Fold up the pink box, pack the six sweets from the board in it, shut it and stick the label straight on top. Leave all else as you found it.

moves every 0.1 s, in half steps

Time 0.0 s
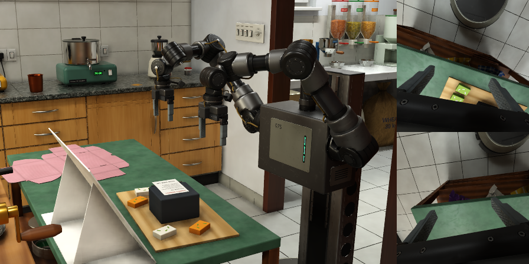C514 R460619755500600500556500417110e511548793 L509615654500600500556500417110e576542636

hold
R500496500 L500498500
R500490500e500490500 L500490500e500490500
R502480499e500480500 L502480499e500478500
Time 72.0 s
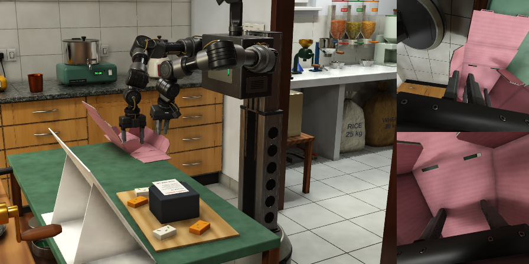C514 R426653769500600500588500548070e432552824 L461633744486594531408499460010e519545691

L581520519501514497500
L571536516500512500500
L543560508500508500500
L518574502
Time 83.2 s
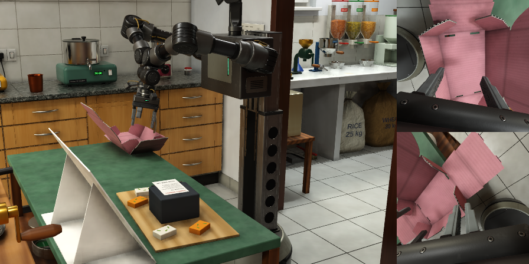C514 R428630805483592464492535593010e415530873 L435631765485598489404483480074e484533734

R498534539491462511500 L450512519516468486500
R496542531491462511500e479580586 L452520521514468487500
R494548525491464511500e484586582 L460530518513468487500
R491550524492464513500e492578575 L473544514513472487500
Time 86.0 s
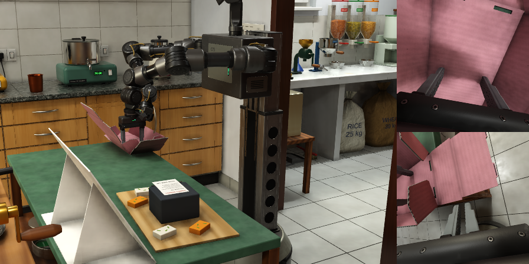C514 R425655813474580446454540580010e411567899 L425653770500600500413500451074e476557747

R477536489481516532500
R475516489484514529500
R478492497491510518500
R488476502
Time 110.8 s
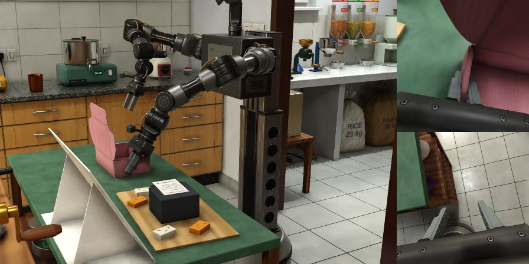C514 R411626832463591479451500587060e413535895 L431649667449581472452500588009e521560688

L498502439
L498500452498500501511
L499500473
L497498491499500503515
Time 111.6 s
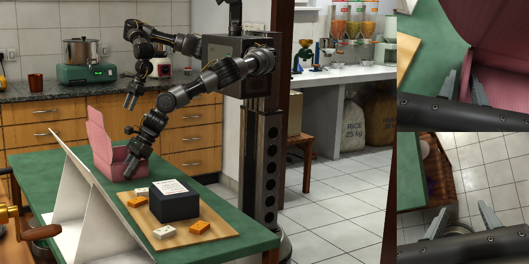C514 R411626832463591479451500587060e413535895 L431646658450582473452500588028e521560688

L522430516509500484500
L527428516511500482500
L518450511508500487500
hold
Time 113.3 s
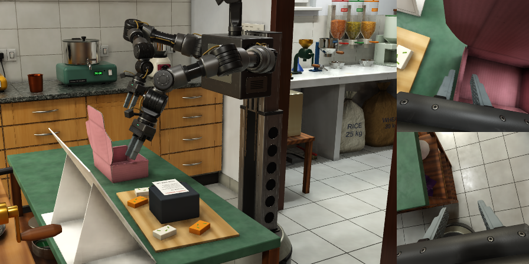C514 R411626833463591479451500587060e413535896 L437631662459589478453500588032e523548687

L554454583497506497500
L560478594497508497500e542464488
L562496599498508494500
L562502601498508494500
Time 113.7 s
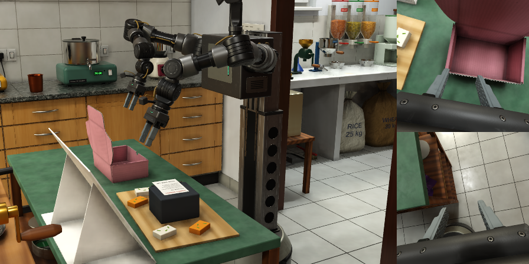C514 R412625833463591479451500587060e413535896 L448625678459589478456502590054e533540684

L562502601498508494500
L564500601498508494500
L565500602498510494500
L564502601498510494500e483478512
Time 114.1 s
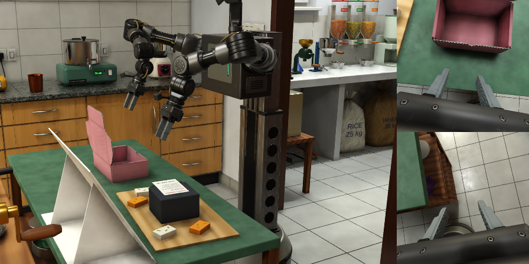C514 R411625833463591479451500587060e413535896 L462625701461590479462506593054e535537684

L562502601498508494500
L560502596498508494500
L540502562
hold
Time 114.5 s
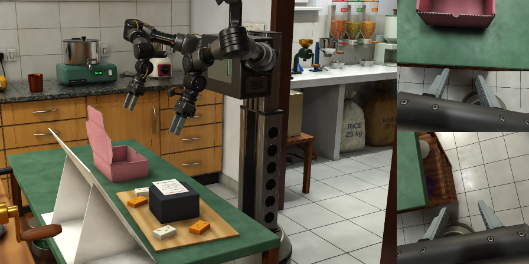C514 R411625833463591479451500587060e413535896 L474625719462590479468508594054e529533688

hold
hold
L501500502
hold
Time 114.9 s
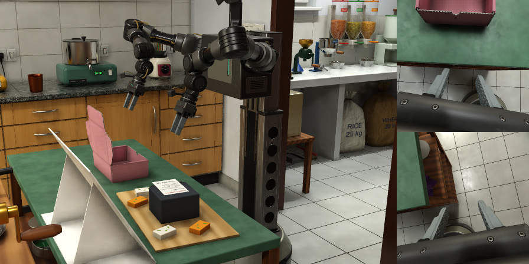C514 R411625833463591479451500587060e413535896 L474626719463591479467508594054e528533688

R501490502e501484497 L501488502e501486502
R500474500e501468497 L500472500e500470500
R500456500e500454500 L500456500e500456500
R500446500e501450502 L502448499e502450499
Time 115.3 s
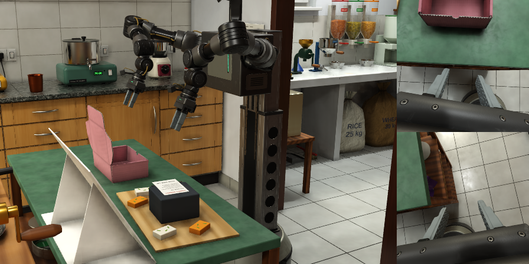C514 R411621833463591479451500587060e413529896 L474620719463591479468508594054e528528688

R500444500e503446501 L500446500e504446501
R500450500e503452501 L500450500e503452501
R500462500e500462500 L500462500e500462500
R500476500e497472497 L500476500e496472499
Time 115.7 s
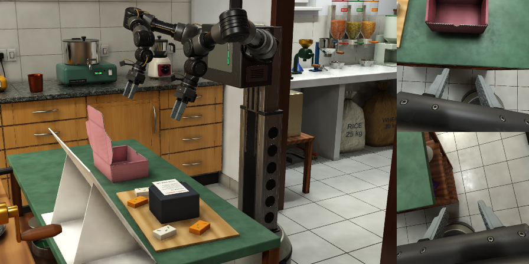C514 R411611833463591479451500587060e414519896 L474611719463591479468508594054e529518688

hold
hold
L500500500
hold
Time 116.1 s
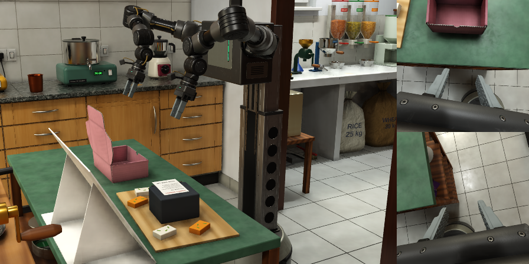C514 R411609833463591479451500587060e413518896 L474609719463591479468508594054e528517688

hold
hold
B500500505
B500500514
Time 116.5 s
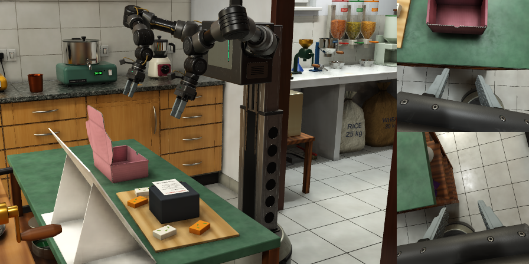C514 R411609832463591479451500587060e413518895 L474609719463591479467508594054e529516688

B500500524
L503500497 B500500533
R503498497 B500500543
L504500499 B500500552
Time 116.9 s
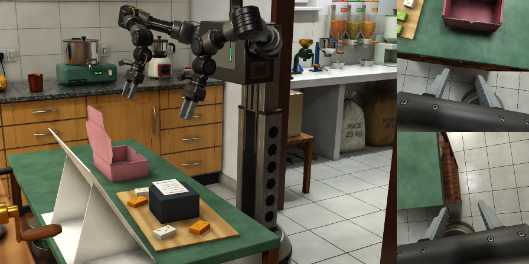C514 R412609819465591476443500582060e408518882 L486609712465591476458508591054e543516687

R501500497 B500500558
R499500498 B500500565
B500500570
R502498499 B500500576
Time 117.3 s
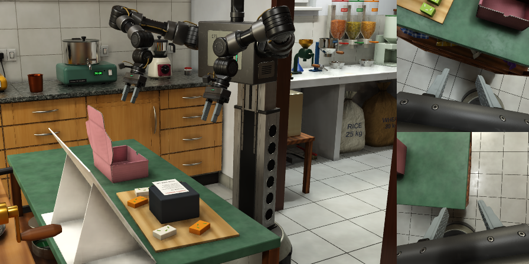C514 R418609793470591470428500570060e402518854 L510609702470591470442508581054e571516688

L502500499 B500500579
B500500581
B500500582
R500500500 B500500582
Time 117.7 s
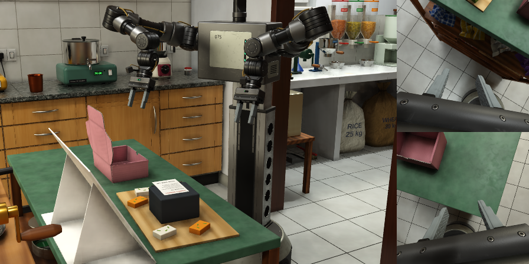C514 R430609766477591464415500553060e403518817 L540609696477591464427508567054e606517697

B500500580
B500500579
B500500574
B500500568
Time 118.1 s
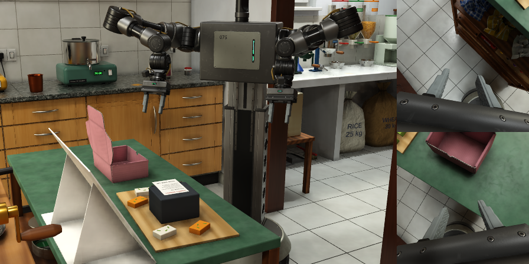C514 R453609736487591460404500529060e411518783 L577609698487591460411508546054e637517713

B500500562
B500500555
B500500548
R499500503 B500500539
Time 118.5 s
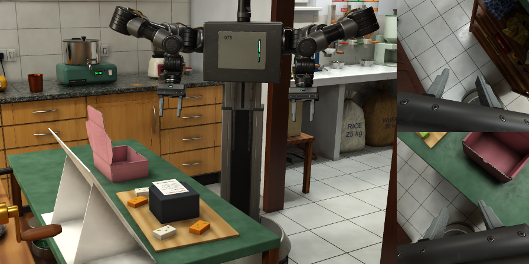C514 R471609721494591458401500513060e422518760 L600609704494591458405508530054e657517730

L498500501 B500500530
R496500501 B500500520
L496498499 B500500510
R496500501
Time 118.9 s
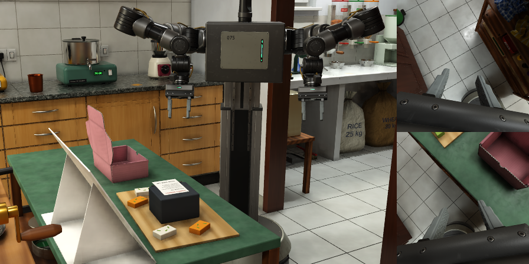C514 R478609717497591458400500506060e427518752 L608609707497591458403508524054e663517737

hold
hold
hold
hold
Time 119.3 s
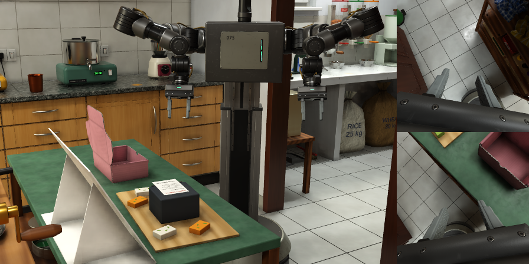C514 R478609717497591458400500506060e427518752 L608609707497591458403508524054e663516736

B503500500
B511500500
B522500500
B533500501
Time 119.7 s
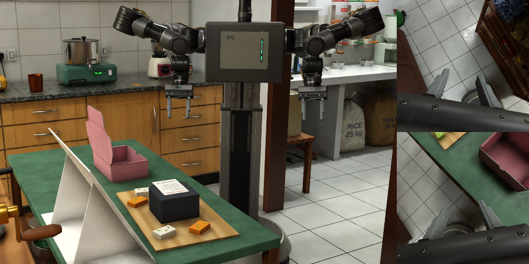C514 R478609713497590457400500506060e426518748 L608609704497590457403508524054e663516732

B543500501
B551500500
B559500500
B563500501
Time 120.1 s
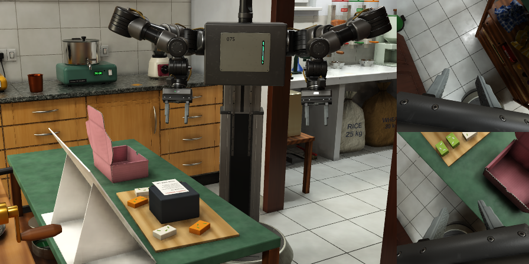C514 R477609691497590458400500506060e425518727 L606609682497590458403508524054e661516711

B567500501
B569500501
B567500501
B563500501
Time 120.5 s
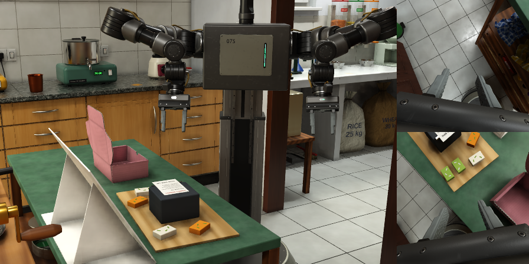C514 R475610662497591458400500506060e423518698 L605609653497591458403508524054e660516683

B560500501
B552500500
B545500500
B535500500
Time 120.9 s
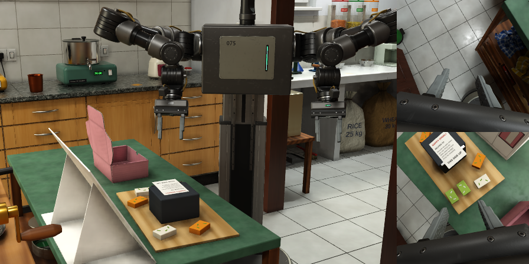C514 R474610639498591458400500506060e422518675 L604609630497591458403508523054e658516660

B525500501
B513500500
B504500498
B500500491
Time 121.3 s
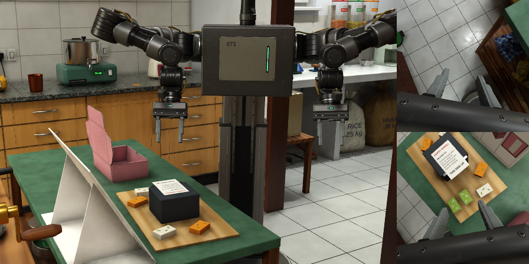C514 R473610632497591458400500506060e422518668 L603610623497591458403508524054e658516653

B499500482
B499500471
R496502499 B500500463
L495500498 B500500454
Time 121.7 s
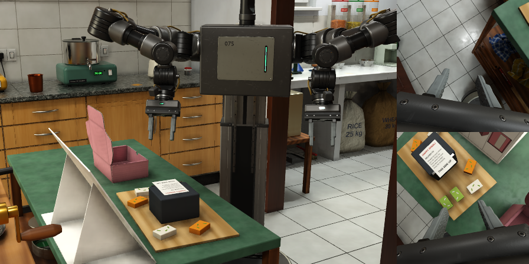C514 R464609638494591458401500513060e416518678 L593609620494591458405508531054e650516645

B500500446
B500500438
B500500433
R498500501 B500500427
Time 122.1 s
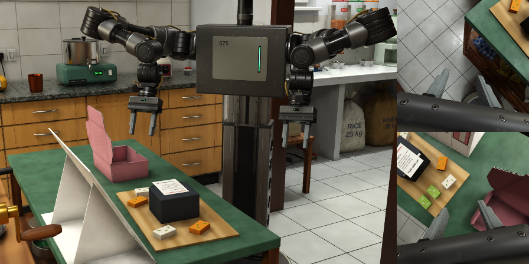C514 R445609655487591460405500531060e404518702 L569609613487591460412508547054e629516628

L498500501 B500500424
B500500420
B500500419
B500500417
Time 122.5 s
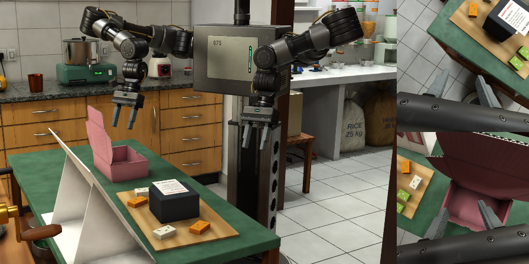C514 R425609681478591464415500552060e396518737 L536609612478591464426508566054e598516612

B500500418
B500500420
B500500422
B500500426
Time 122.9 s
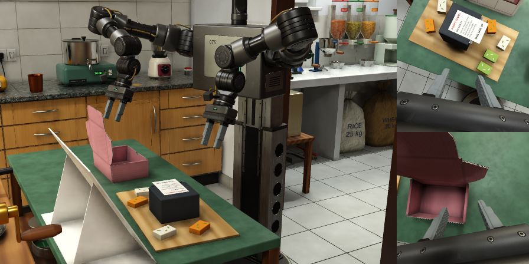C514 R412609712470591470429500571060e397518773 L502609619470591470443508582054e563516604

B500500431
B500500438
B500500445
B500500453
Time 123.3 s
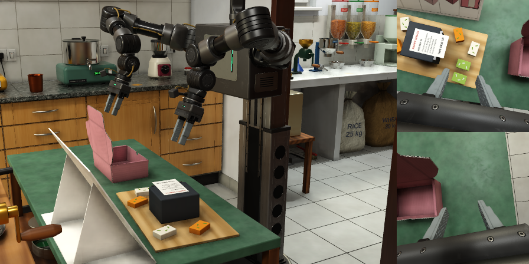C514 R407609738465591476444500583060e404518801 L478609629465591476460508591054e534516603

R501500497 B500500461
L503500497 B500500470
B500500479
R501498497 B500500489
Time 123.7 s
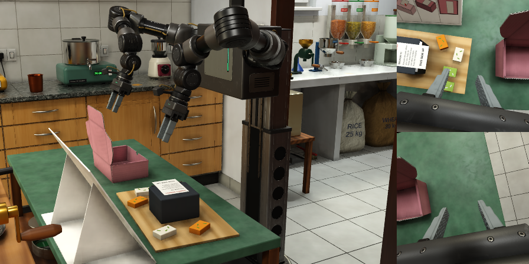C514 R406609751463591479452500588060e409518814 L467609636463591480468508594054e521516605

L502500499
hold
R499500498 L502500499
hold
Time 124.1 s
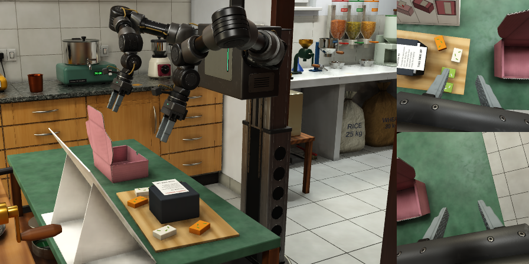C514 R406609752462591480453500588060e409518815 L466609636462591480470508595054e520516605

hold
hold
L486528484504500499500
L474556467508500497500
